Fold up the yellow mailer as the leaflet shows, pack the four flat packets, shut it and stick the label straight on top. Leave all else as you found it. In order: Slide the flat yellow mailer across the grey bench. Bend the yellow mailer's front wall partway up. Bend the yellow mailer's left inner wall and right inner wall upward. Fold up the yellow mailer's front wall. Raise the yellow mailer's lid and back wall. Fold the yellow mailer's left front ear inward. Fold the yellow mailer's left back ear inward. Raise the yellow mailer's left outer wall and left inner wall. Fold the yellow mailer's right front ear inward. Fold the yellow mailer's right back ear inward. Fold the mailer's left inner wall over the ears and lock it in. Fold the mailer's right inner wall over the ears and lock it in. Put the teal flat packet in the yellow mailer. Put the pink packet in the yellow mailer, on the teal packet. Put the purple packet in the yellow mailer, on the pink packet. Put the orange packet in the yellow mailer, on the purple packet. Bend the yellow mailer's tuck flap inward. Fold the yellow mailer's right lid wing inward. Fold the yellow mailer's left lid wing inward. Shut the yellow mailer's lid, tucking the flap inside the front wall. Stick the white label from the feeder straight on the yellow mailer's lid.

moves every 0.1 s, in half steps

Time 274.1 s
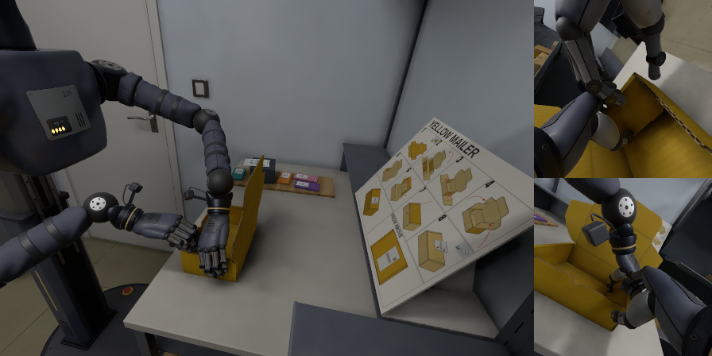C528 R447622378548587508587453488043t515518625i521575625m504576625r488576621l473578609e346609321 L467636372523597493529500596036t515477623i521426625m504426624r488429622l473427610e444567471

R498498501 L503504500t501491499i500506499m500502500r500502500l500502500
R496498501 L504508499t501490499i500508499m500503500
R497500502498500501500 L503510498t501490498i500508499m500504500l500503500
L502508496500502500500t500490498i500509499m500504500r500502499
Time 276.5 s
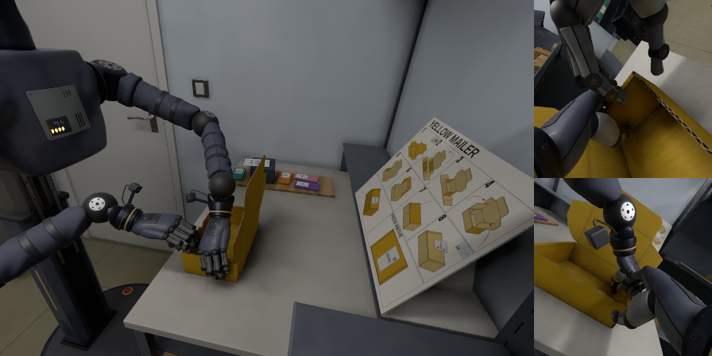C528 R446623378548588508588453488043t515518625i521575625m504576625r488576621l473578609e345609321 L468637371523597492531501595019t515467623i521433625m504433624r487435621l473434610e444568469

hold
Lt502476491i499520494m500510497r501504499l500503500
hold
Lr500504499l500503500
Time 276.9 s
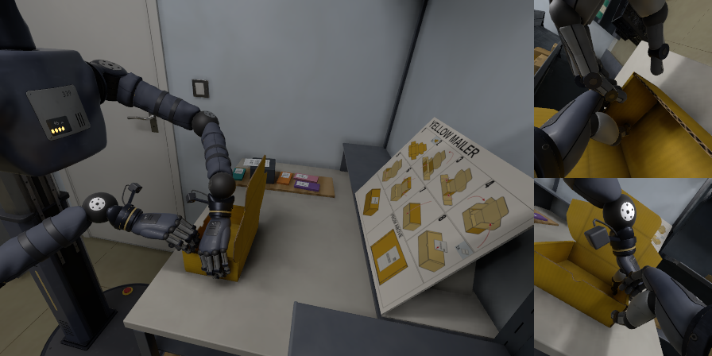C528 R446623378548588508588453488043t515518625i521575625m504576625r488576621l473578609e345609321 L468637371523597492530501595010t514462622i521437625m504437624r488438621l473437610e444568469

Lt503479491i499518494m501508498r500504499l500503500
Lt503483493r500501500
hold
Lt502481492i499516494m500506498r500501500l500502500
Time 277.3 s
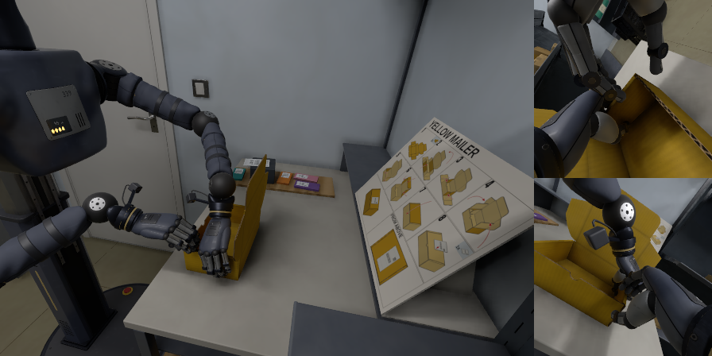C528 R446623378548588508588453488043t515518625i521575625m504576625r488576621l473578609e345609321 L468637371523597492530501595004t515459621i521440624m505440623r488440620l473439610e444568469

hold
hold
Lt503480491i499517494m500507498l500501500
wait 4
R503508500
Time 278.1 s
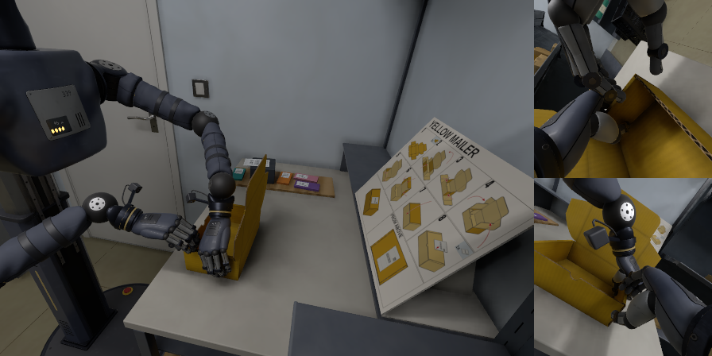C528 R446623378548588507588453488043t515518625i521575625m504576625r488576621l473578609e345609321 L468637371523597492531501595004t515459622i521440625m504441624r488441620l473441610e444568469

R503516500
R504520502 Lm500507497r500501500
R504526502
R504530502
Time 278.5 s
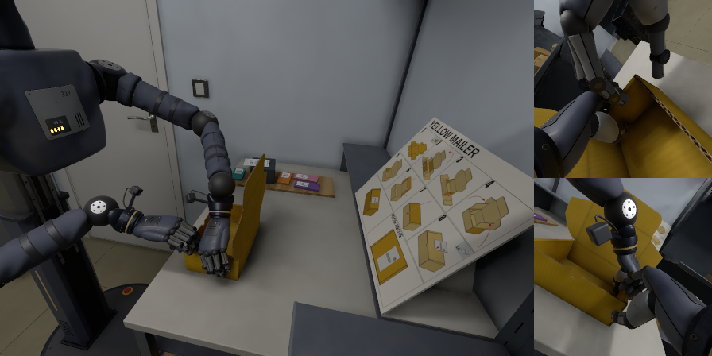C528 R447624378549587507587451488043t515518625i521575625m504576623r488576621l473578609e344610322 L468637371523597492530500595004t515460622i520440625m503441624r488441620l473441610e444568469

R506534501m500499502
Rm500499503
Rm500498504
Lt503480491m501508496r500501500
hold
Rm500498505 L504504499
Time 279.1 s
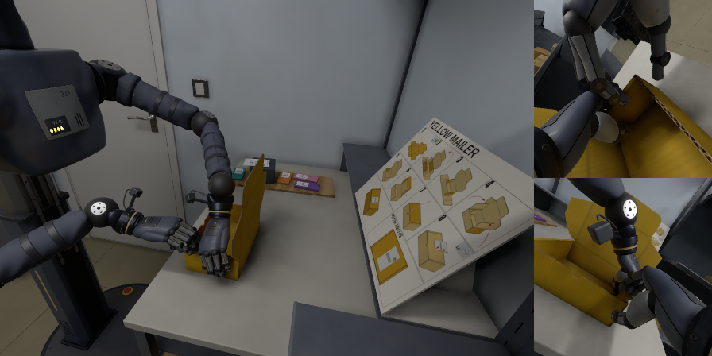C528 R447625378551586507586450488043t515518625i521575625m504576623r488576621l473578609e344610323 L468637371523597492530501595004t515460622i520441625m504441624r488441620l473441610e444568469

hold
Rm500498505 L506504501500500500500
R506534501m500499505
Lr500502500
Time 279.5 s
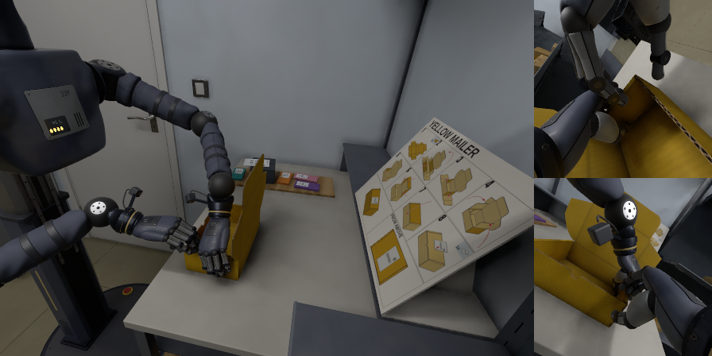C528 R447624378552585506585449488043t515518625i521575625m504576625r488576621l473578609e344610323 L468637371524597492530501595004t515460622i520441624m504442623r488442621l473441610e444568469

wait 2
Lr500503499
Lt503481492i500515494
Lt501491497i500507498m500504499r500501500
Rm500500504 Lt500500499i499500500m500499500r500499500
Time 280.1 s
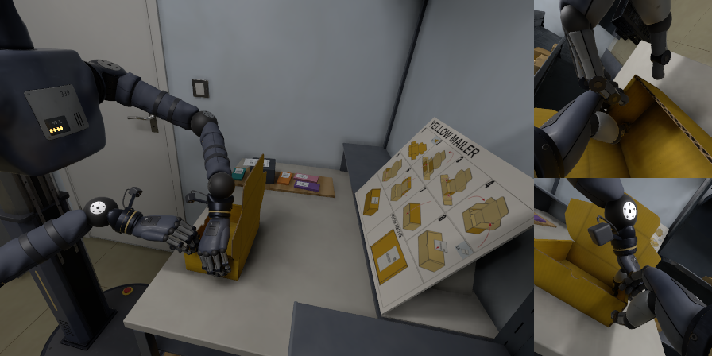C528 R447624378552585506585449488043t515518625i521575625m504576625r488576621l473578609e344610323 L468637371524597492530501595005t515461623i521441625m504442624r487443621l473441610e444568469

L506504501t500501500i499498500m500498500r500498500l500498500
Lt500502500i500497500m500497500r500497500l500496500
Lt500502500m500497500r500497500
Lm500498500
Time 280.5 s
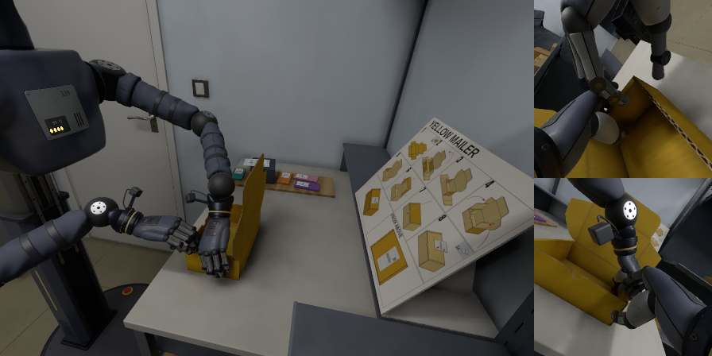C528 R447625378552585506585449488045t515518625i521575625m504579627r488576621l473578609e344610323 L468637371524597492530500595011t515463623i521438625m504438624r487439621l473438610e444568469

Lt500503500m501500500r500497500l500497500
R506534498503500510500m500496501 Lt500505501m500499501r500497500l500495500
R506532498m500495501 Lt500507501i500498500m500497501r500496501l500494500
R506528498m500494501 L504498499l500497500
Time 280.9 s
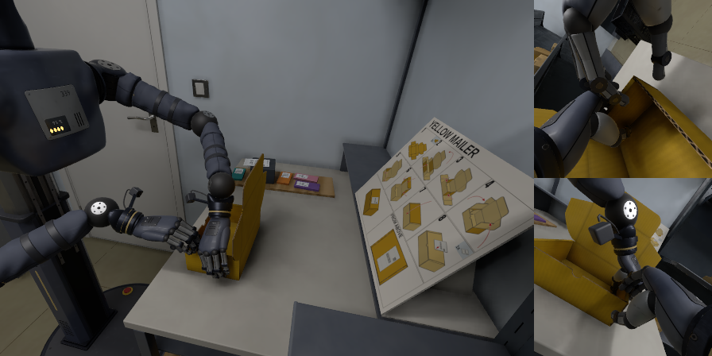C528 R447625378552585506585449488045t515518625i521575625m504580627r488576621l473578609e343610323 L468637371524597492530500595018t514469623i521436625m504436625r487435621l473432610e444568469

R506526498m500493501 L502492499501502502500t501506501i500495501m500496501r500496500l500497500
R506522498 L502488496t501503501i500498501m500498501r500498500l499499500
R504518499m500493500 L504464495501494504500t500505500i500495500m500495500r500495500l499495500
R504514499m500493500 L504430495502486506500t500501500i500499500m500499500r500499500l500499500
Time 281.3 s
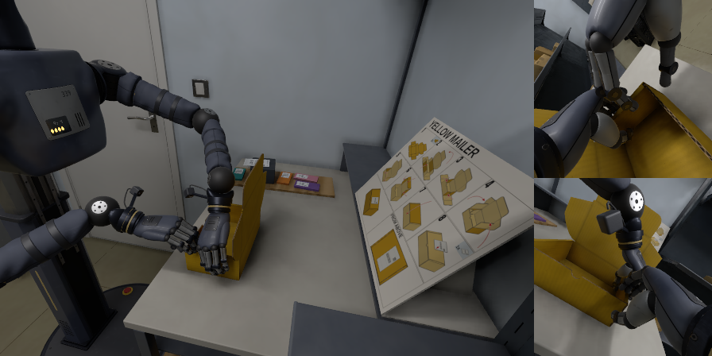C528 R447624378551586506586450488044t515518625i521575625m504578627r488576621l473578609e344610323 L468631371522597493528500596028t515474624i521432625m504432625r487431622l472429610e445566469

R497504500m500493499 L503412498503482508500t500505500i500495500m500495500r500495500l500495500
R490490500 L503414500502482509500e517448510
R486476501m500493499 L502438499500488507500
R484464502m500498499 L500472500t500501500m500500499r500499500l500500499
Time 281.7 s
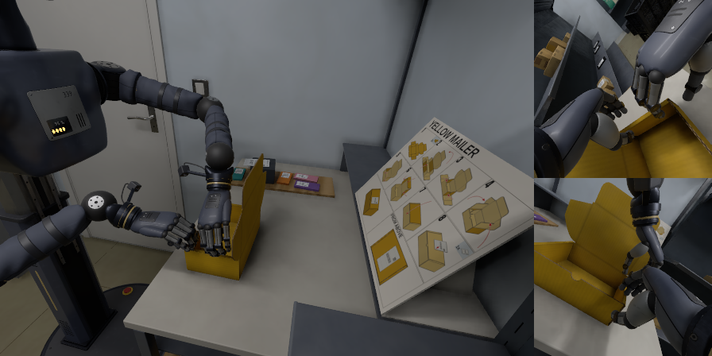C528 R445621378548587507587453488040t515518625i521575625m504571626r488576621l473578609e344610322 L468615371517598496518500598035t515478624i521428626m504428625r487427622l472425610e448556472

R490466493503500508500m500503499 L499494513502492503500t500502500i500498500m500499500r500499500l500499500
R499470478507498520500m500505499 L504498532501482504500t500501500i500499500l500499500
R508472460511496532500m500504500 L506494565499464508500t500505500i500496500m500495500r500495500l500495500
R511472447517496540500e557464443 L507490601499444513500t500501500i500499500m500499500r500499500l500499500
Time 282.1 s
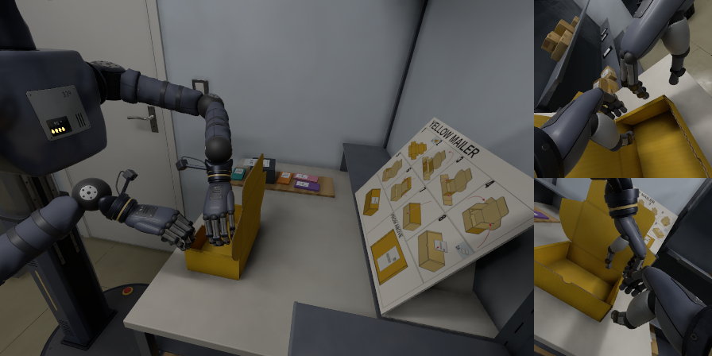C528 R445615374536592512593465487043t515518625i521575625m504575625r488576621l473578609e350608317 L469614378514599499503500600039t515480624i521426626m504426625r487425622l472424609e447555479

R507470432517494537500t500497499i500503500m500503500r500502500l500502500 L504488626499432516500t500507500i500494500m500493500r500494500l500493500
R499466421515488531500t500499500i500501500m500501500r499500500l500501500 L495486635496428518500t500501500i500498500m500498500r500499500l500498500
R494462410515482524500t500494500i500506500m500506500r500506500l500506500 L490488614496440515500t500506500i500494500m500494500r500494500l500494500
R492460404517478520500t500499500i500501500m500501500r500501500l500502500 L489492580497458510500l500497500
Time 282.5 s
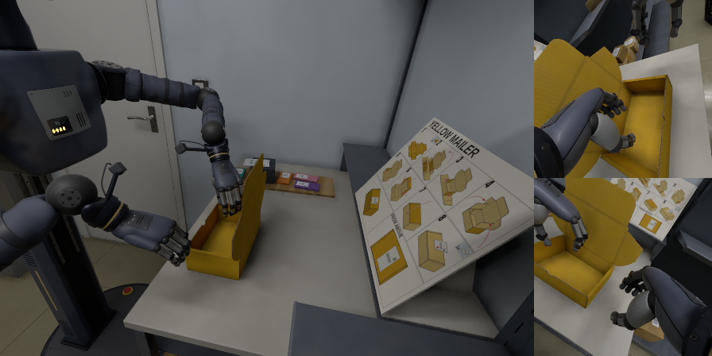C528 R444607355510596526599491495050t515515625i521579625m504579625r488580621l472582610e355595300 L468611407502600500452501588050t515485624i521420626m504420625r487420622l472417609e439554504

R491464410515480517500t500494500i500506500m500506500r500507500l500504500 L494498542499476506500
R494470425512484513500l500504500 L499502516500490503500
R497482452507488510500
R499492481i500502500
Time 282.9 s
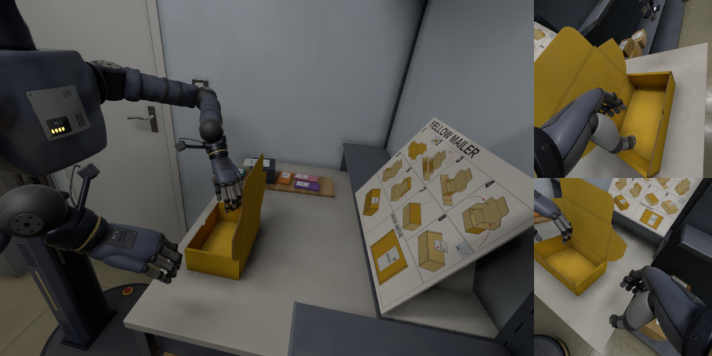C528 R442601341498594534600500505059t514510625i521584625m504584625r487585621l472587609e351581288 L467611411500600500446501584054t515488624i521418626m504418625r487418622l472416609e436554510

L500500500
hold
hold
hold
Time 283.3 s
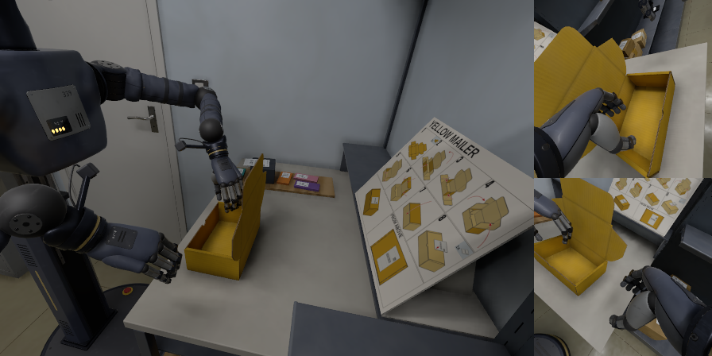C528 R442601341498594534600500505060t515510624i521584625m504584625r487585621l472587609e351581288 L467611411500600500446500584054t515488624i521418626m504418625r487418622l472416609e436554509

hold
R498502501
hold
hold
hold
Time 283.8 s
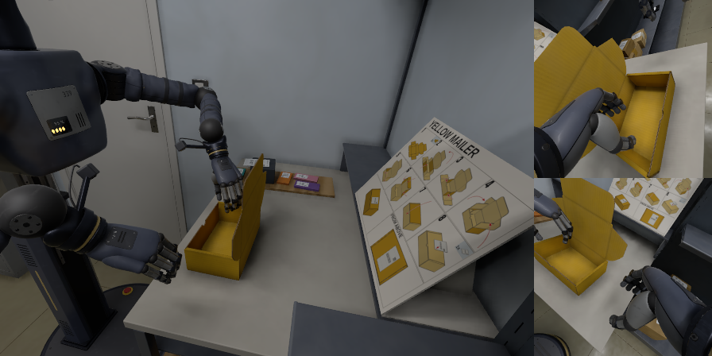C528 R442601341498594534600500505060t515510624i521584625m504584625r487585621l472587609e351581288 L467611411500600500446500584054t515488624i521418626m504418625r487418622l472416609e436554509

Le497510500
Le489536498
Le480560497
Le477568492
